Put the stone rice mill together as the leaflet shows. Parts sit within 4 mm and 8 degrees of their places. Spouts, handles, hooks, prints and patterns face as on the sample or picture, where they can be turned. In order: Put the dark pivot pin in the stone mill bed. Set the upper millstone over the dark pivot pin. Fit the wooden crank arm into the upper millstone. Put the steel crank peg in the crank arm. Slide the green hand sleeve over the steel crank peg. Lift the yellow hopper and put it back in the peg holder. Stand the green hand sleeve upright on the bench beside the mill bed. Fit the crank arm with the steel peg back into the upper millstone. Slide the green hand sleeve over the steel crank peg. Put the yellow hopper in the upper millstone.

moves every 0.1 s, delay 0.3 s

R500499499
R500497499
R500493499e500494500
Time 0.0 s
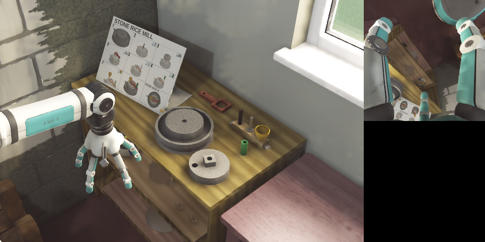C541 R442738470500600500431500572158t500410647i585472647m553573647r447573647l415472647e367667402

R500487499e500486500
R500481499e500480500
R500477498e500479500
R500472498e500479500
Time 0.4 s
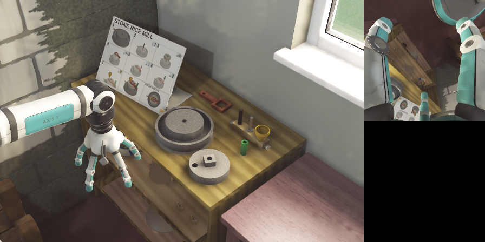C541 R442735470500600500431500572158t500410647i585472647m553573647r447573647l415472647e367664402

R500474499e500479500
R500479499e500479500
R500481499e500479500
R500479499e500479500
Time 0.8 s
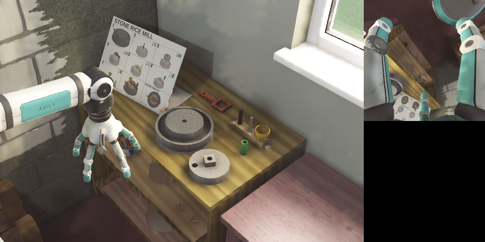C541 R442724470500600500431500572158t500410647i585472647m553573647r447573647l415472647e367654402

R500478499e500479500
R500477498e500479500
R500478498e500479500
R500479499e500479500
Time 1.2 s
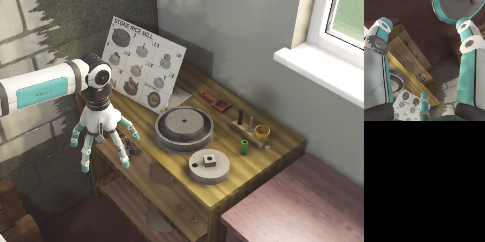C541 R442715470500600500431500572158t500410647i585472647m553573647r447573647l415472647e367645402

R500479499e500479500
R500479499e500479500
R500480498e500479500
R500482498e500479500
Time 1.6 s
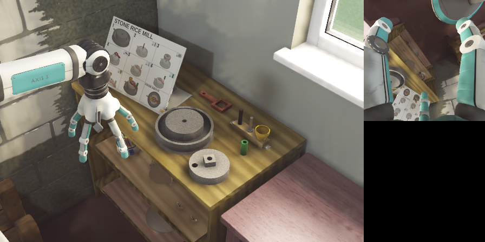C541 R442706470500600500431500572158t500410647i585472647m553573647r447573647l415472647e367636402

R500485499e500480500
R500491499e500487500
hold
hold
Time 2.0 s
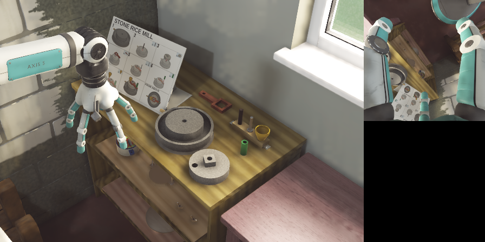C541 R442698470500600500431500572158t500410647i585472647m553573647r447573647l415472647e367627402

hold
hold
hold
B501500500
B505501500
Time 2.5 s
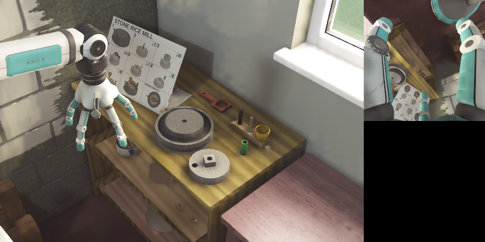C541 R442698470500600500431500572158t500410647i585472647m553573647r447573647l415472647e367626402

B512501500
B520502500
B526502500
B532503500
B537504500
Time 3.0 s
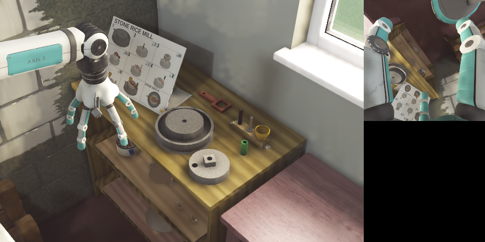C541 R444697472500600500431500572158t500410647i585472647m553573647r447573647l415472647e370626406

B542504501
B546504501
B549505500
B552505500
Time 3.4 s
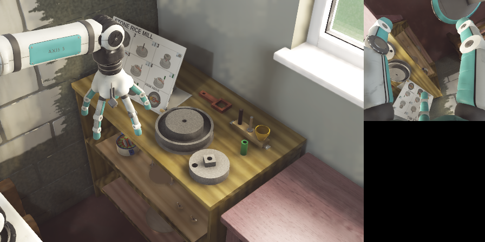C541 R454698484500600500431500572158t500410647i585472647m553573647r447573647l415472647e381626418

B554505500
B556505500
B556505500
B555505501
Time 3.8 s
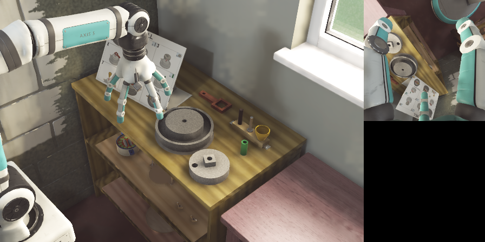C541 R468698501500600500431500572158t500410647i585472647m553573647r447573647l415472647e396626435

B553505501
B551505500
B548505500
B545504500
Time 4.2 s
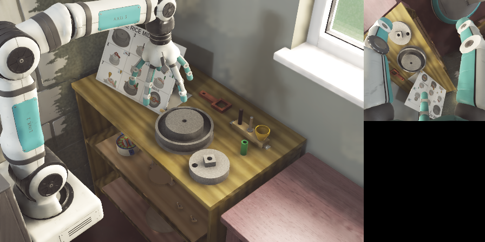C541 R485698520500600500431500572158t500410647i585472647m553573647r447573647l415472647e412626453

B540504500
R500499498 B535503500
B529503501
B523502501
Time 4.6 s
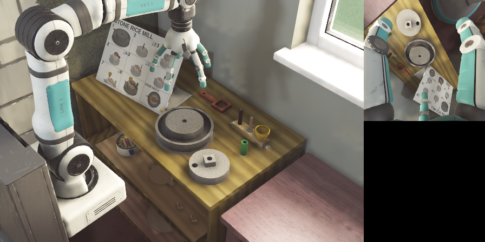C541 R498698536500600500431500572158t500410647i585472647m553573647r447573647l415472647e425626468

B517502500
B511501500
hold
hold
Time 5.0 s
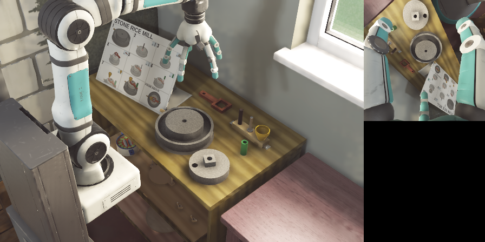C541 R505698544500600500431500572158t500410647i585472647m553573647r447573647l415472647e431626475

hold
hold
hold
R504505502500502500500t500502500i498501500m499498500r501498500l502501500
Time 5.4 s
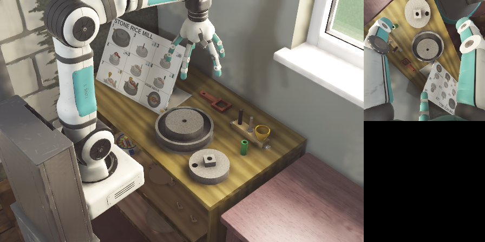C541 R507698546500600500431500572158t500410647i585472647m553573647r447573647l415472647e432626477

R509512506500504500500t500505500i495502500m497496500r503496500l505502500
R515520510500506500500t500508500i492503500m495493500r505493500l508503500
R519527514500507500500t500510500i491503500m494492500r506492500l509503500
R522531516500508500500t500510500i490503500m494492500r506492500l510503500
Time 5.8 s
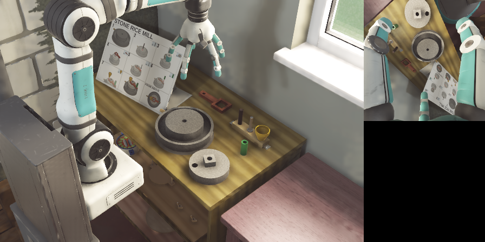C541 R508699547500600500432500574158t500411647i584473647m552571647r448571647l416473647e435626479

R523533517501509500500t500507500i490503500m494492500r506492500l510503500
R524533518501510499500t500506500i490503500m494491500r506491500l510503500
R524533518500510499500t500505500i490503500m494491500r506491500l510503500
R523533518500510500500t500506500i490503500m494491500r506491500l510503500
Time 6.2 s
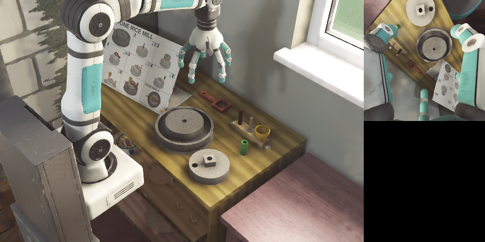C541 R517712554500600499441500581136t500424647i572477647m545562647r455562647l428477647e445628488

R523533517501509500500t500507500i490503500m493491500r507491500l510503500
R523533517501509499500t500508500i489503500m493491500r507491500l510503500
R523533517501510499500t500508500i489504500m493491500r507491500l511504500
R523533518501510499500t500509500i489504500m493491500r507491500l511504500
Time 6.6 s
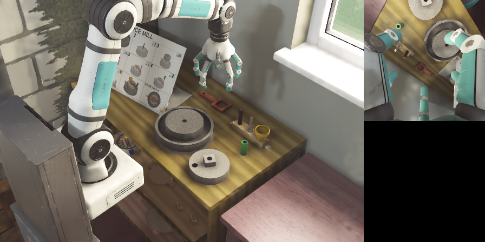C541 R527727562499600499454500589115t500431647i560480647m538551647r462551647l440480647e457634499

R523533518500509500500t500509500i489504500m493491500r507491500l511504500
R524533517500509500500t500508500i489504500m493491500r507491500l511504500
R524533517501510499500t500509500i489504500m493490500r507490500l511504500
R523533517501510499500t500510500i489504500m493490500r507490500l511503500
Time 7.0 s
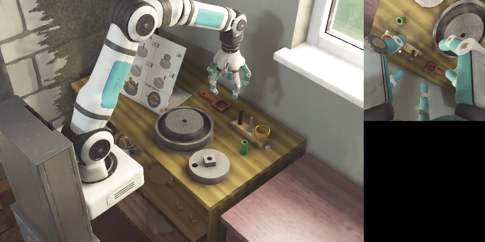C541 R538742570500600500467500595090t500441647i548485647m529541647r471541647l452485647e469643509

R522533517501508499500t500511500i489503500m493490500r507490500l511503500
R517534513501506500500t500511499i488503499m493490499r507490499l512503499
R511533508500504500500t500511499i494502499m496495499r504495499l506502499
R506527503500502499500t500511500i495502500m497496500r503496500l506502500
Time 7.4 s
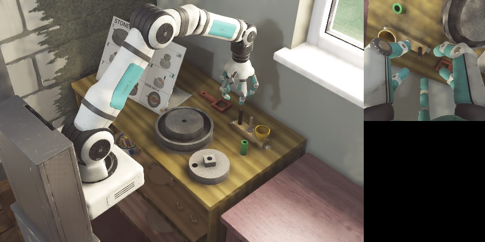C541 R548757578499600500481500598063t500453647i535489647m521529647r479529647l465489647e479655518

R501518500t500511500m499498500r501498500l503501500
R499508498t500502499i494502498m497495498r503495498l505502498
Rt500511495i481506491m489484491r511484491l519506491
R500499499t500502500i500499500m500501500r500501500l500500501
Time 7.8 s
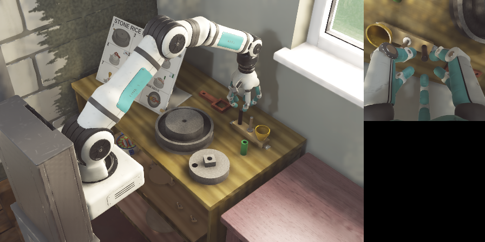C541 R553770582500600499486501599042t500467647i526492647m516522647r484522647l474491647e484663522

Ri505498502m503504502r497504502l495499502
Ri508497504m505507504r495507504l492498504
Rt500506497i492503496m495493496r505493496l508503495
R499498498t500500501i502500501m501502501r499502501l498499501
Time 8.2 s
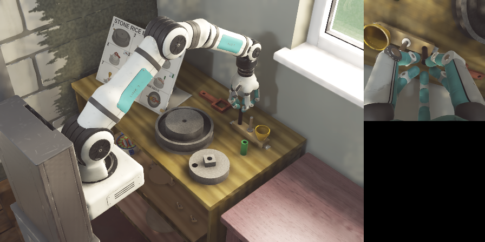C541 R553772582500600500486500599026t500474645i518494644m511515644r489515644l482494644e484663522

Rt500500501
R500498498
R500499498l497499501
hold
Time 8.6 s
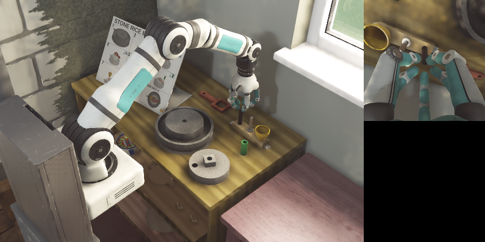C541 R553772582500600500486500599029t500475646i520494645m512517645r488517645l480494645e484663522

hold
R499504500t500503500i496501500m498497500r502497500l504501500
R499510500t500505500i495501500m497496500r503496500l505502500
R499516500t500505500i495502500m497496500r503496500l505502500
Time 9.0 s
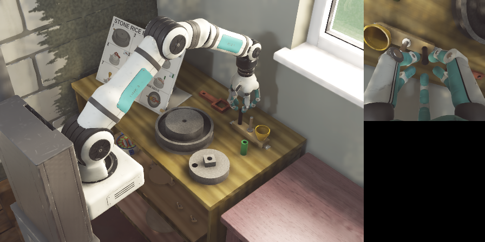C541 R553772582500600500486500599036t500474647i524492647m515521647r485521647l475492647e484663522

R500519499t500505500i495502500m497496500r503496500l505502500
R500516499t500505500i495502500m497496500r503496500l505502500
R500509499t500505500i494502500m497495500r503495500l505502500
R499504499t500505500i494502500m497495500r503495500l506502500
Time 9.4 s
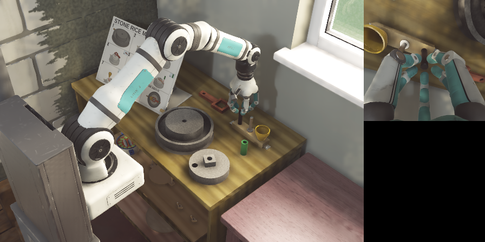C541 R553777582500600500486500599027t500479647i520494647m512518647r487518647l480494647e485665523

R499500499t500505500i494502500m497495500r503495500l506502500
R500491499t500505500i494502499m496495499r504495499l506502499
R500484499i498500499m499499499r501499499l501500499
R500479498t500509494i485505490m491488491r509488491l515504490
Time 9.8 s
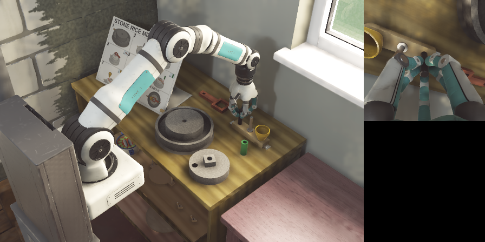C541 R553781582500600500486500599014t500485647i514496648m509512647r491512647l486496648e486667524

R498475498t500518488i473509480m484478481r516478481l527508480
R492468498t500524482i466511471m479471472r521471471l534511471
R484465496t500523484m480472473r521472473l533511473
R470472494t500522484
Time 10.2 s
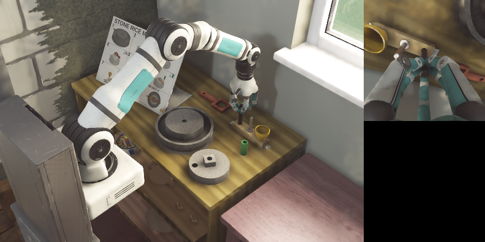C541 R552773582500600500486500599010t500488646i512496647m508511646r492511647l488496647e484663522

R457484492
R451493491
R451496491
R451496491
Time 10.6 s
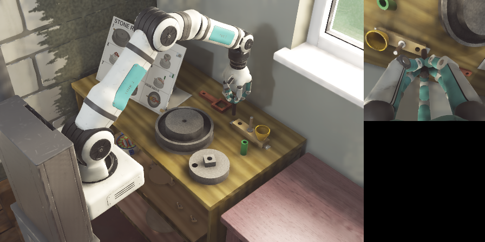C541 R540762580500600500486500599009t500488646i511496646m508510646r492511646l488496646e474651517

R451496491
R453497491
R458497491
R469499493
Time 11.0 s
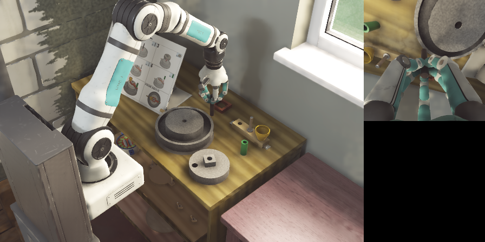C541 R518760577501600500486500599009t500488646i511496646m508510646r492511646l488496646e462641512

R480501495
R490501497
hold
hold
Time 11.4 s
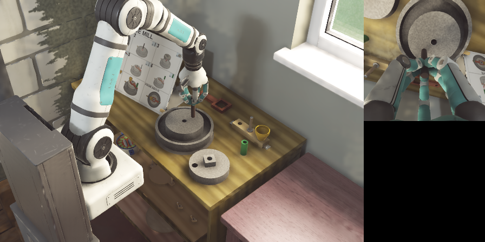C541 R505760574501600500486500599009t500488646i511496646m508510646r492511646l488496646e456637509

hold
hold
R494499498501500501500
R488500497
R488501496501500501500
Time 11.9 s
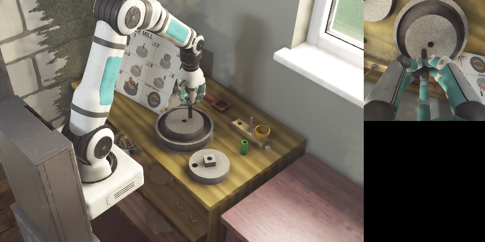C541 R503760574500600500486500599009t500488646i511496646m508510646r492511646l488496646e455636509

R491502497
R494503498m479473473l532512474
R497504499
R499505498
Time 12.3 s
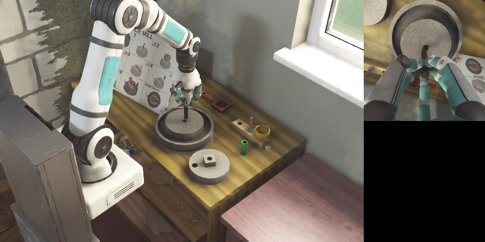C541 R498761574499600501486499599009t500488646i511496646m508510646r492511646l488496646e453635508

R500505498
R500505498
R500505499
R500504499
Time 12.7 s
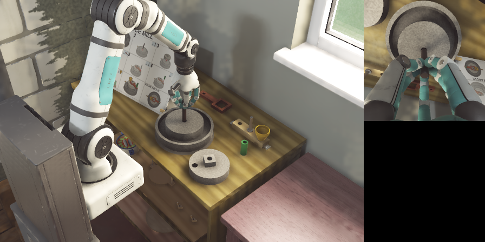C541 R498764574499600501486499599009t500488646i511497646m508510646r492511646l488497646e453636508

R500504498
R500506498
R500507498
hold
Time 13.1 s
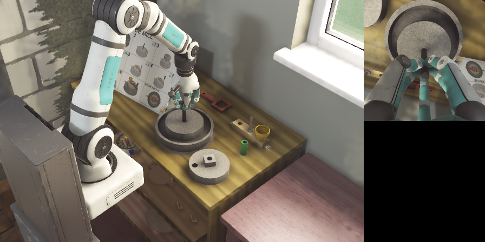C541 R498765574499600501486499599009t500489645i511497646m508510646r492511646l488497646e454636509

Ri468511473m479473473
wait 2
Rt500516490i476508483m484481483r515480483l524509483
Rt500489503i502500500m500502500r500501500l498500500
Rt500442506i552483506m531545506r468544506l448483506
Rt500408492i591470490m556577490r444577490l413471492
Rt500413479i592470479m556576480r444578479l416472485
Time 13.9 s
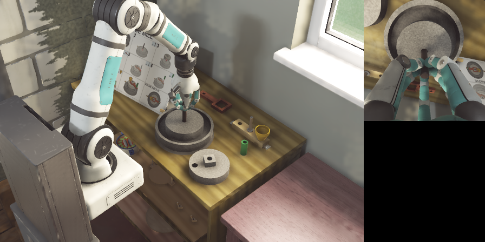C541 R498766574499600501486499599011t500487646i512496647m508511646r492511647l487496647e454637510

Rt500451479i557481477m534545479r466547477l446482480
Rt500479484i525492482m515521483r485520483l473491483
Rt500492493i509497492m506509492r494507492l486495489
hold
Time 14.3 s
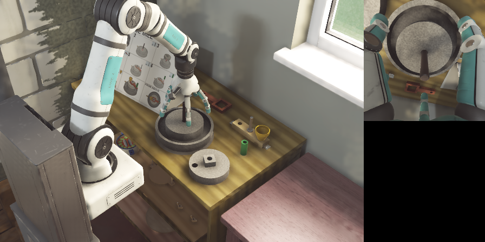C541 R498767573499600501486499599158t500391634i604467636m563587637r436588636l401468640e455637510

hold
hold
hold
R500510499500500499500
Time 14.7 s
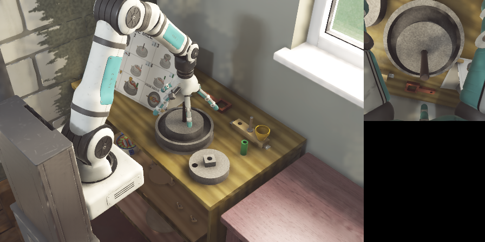C541 R498767573499600501486499599158t500383628i611464629m569596629r431595629l388463629e455637510

R499522500499500499500
R499531500
R500533499
R500526498
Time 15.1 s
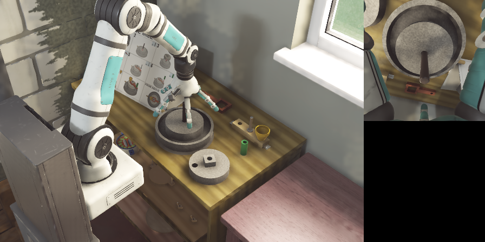C541 R498772574499600500486500599158t500383627i611464629m569596629r431594629l388463629e456639513

R500516498
R500511498
R500511498
R500514498
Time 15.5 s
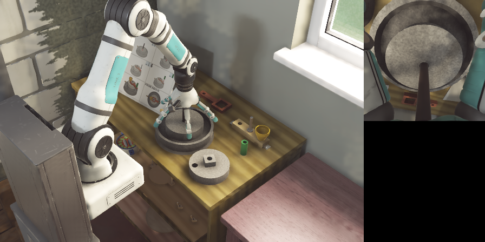C541 R498784574499600500486500599158t500383627i611464629m569596629r431594629l388463629e460644519

R500520498
R499522498
R498522496
R498518496
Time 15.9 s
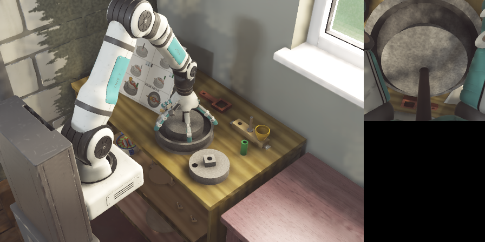C541 R498788574500600500486500599158t500383627i611464629m569596629r431594629l388463629e462646521

R498517495
hold
R499515496
R499507497
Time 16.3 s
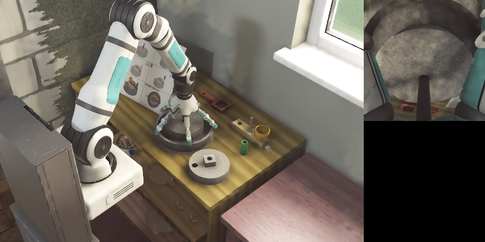C541 R498791574500600501486499599158t500383627i611464629m569596629r431594629l388463629e463647523

R500498498
R500488499
R500480499
R500481498
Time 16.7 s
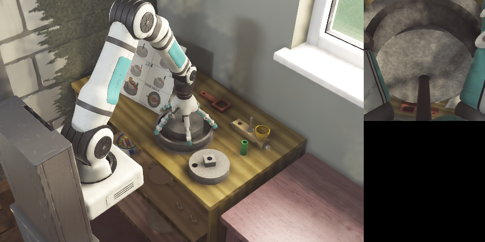C541 R498790574500600500486500599158t500383627i611464629m569596629r431594629l388463629e462647522

R500487498
R500494499
R500497499
hold
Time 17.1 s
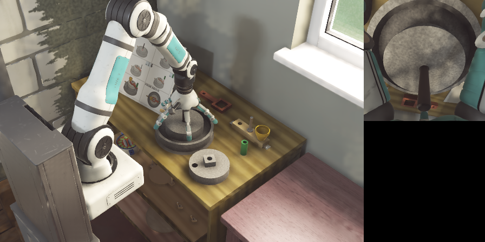C541 R498783574500600500486500599158t500383627i611464629m569596629r431594629l388463629e460644519

hold
R500490499t500502501i498500501m499498501r502499501l502501501
R500480499t500505504i494502504m497495504r504495504l506502504
R500468499t500508507i491503505m495492505r506493505l509503505
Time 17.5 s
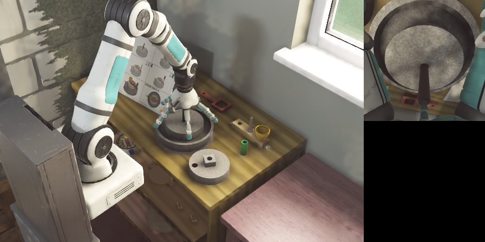C541 R498783574499600500486500599158t500383627i611464629m569596629r431594629l388463629e460643518

R500459497t500510509i490503507m494491507r506491507l510503507
R503456493t500511509i489503508m493491508r506491508l511504508
R506461486t500511508i489504508m493491507r507491508l511504508
R513481473500499500500t500511507i489504507m494492506r507490507l510503507
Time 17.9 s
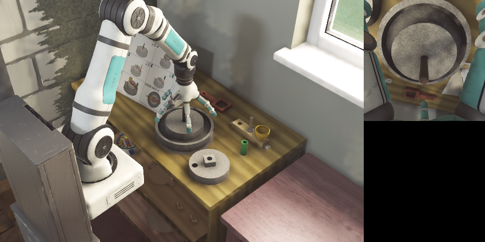C541 R498770574500600500486500599158t500391634i603467635m564588634r437588635l396466634e455638512

R518501461t500511507i489504507m494492506r507490507l510503507
R520511455500499500500t500510505i489503505m494491506r507490505l510503505
R520512455t500509503i490503503m494491505r506492503l511504504
R520512455t500507501i490503501m494491503r506492501l512504502
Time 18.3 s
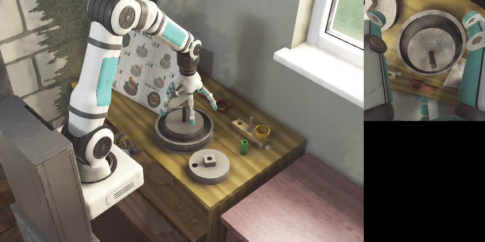C541 R502761565500600500485500599158t500403643i592470643m558580641r443578643l407470642e452634504

R520512455499499499500t500505500i490503500m494492501r506492500l510503501
R520513456499498499500t500504500i490503500m494492500r506492500l510503500
R519514457t500504500i490503500m494492500r506492500l509503500
R516519462500499500500t500507500i490503500m494492500r506491500l510503500
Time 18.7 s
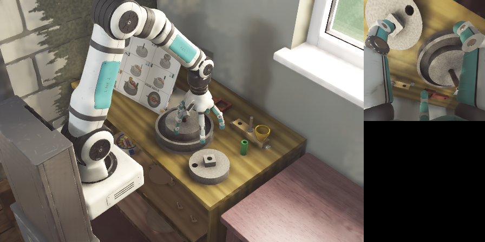C541 R511767543500600500484500599150t500415647i577475647m549568647r452566647l422475647e456633497

R513524470t500509500i490504500m494491500r507491500l510503500
R507524482t500510500i489504500m494491500r507491500l510503500
R502520493t500509500i489504500m494491500r507491500l510503500
R500510498t500509500i495501500m493491500r503496500l509503500
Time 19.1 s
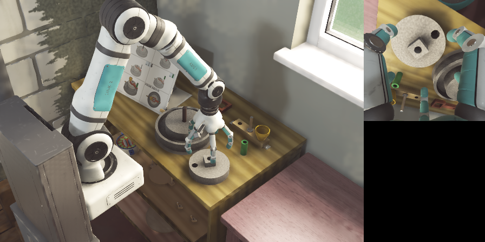C541 R519775527499600501482499598128t500423647i565479647m542558647r460555647l434478647e463634494

R500502499t500509500i496501500m497497500r503496500l504502500
Rt500509500m497497500l504501500
Rt500501500i499501500m499499500r501499500l501500500
Rt500506499i486505498m491487498r508488498l515505498
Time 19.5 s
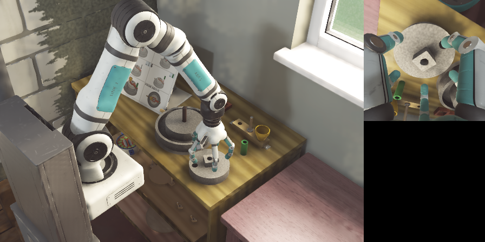C541 R519781525500600500482500598108t500433647i556482647m535548647r465548647l444481647e467636495

Rt500500499i499501500m499499500r500499500l501501500
Rt500504500m501501500
R499500499i500500501m500499501r500500501l501500501
R499503500t500505500i493502500m496494500r504494500l507502500
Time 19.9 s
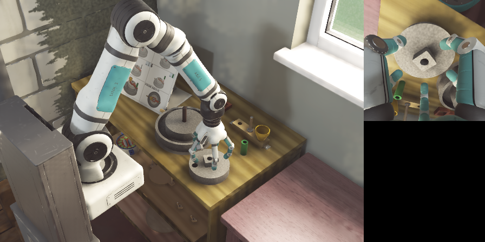C541 R519781525500600500482500598091t500441646i548485646m530541646r470541646l452484646e467636495

R499508500500499500500t500507500i489503500m493491500r507491500l511503500
R500512499t500510500i488503500m493490500r507490500l512504500
R500514499t500511500i489504500m493490500r507490500l512504500
R499512499t500511500i489504500m493490500r507490500l511504500
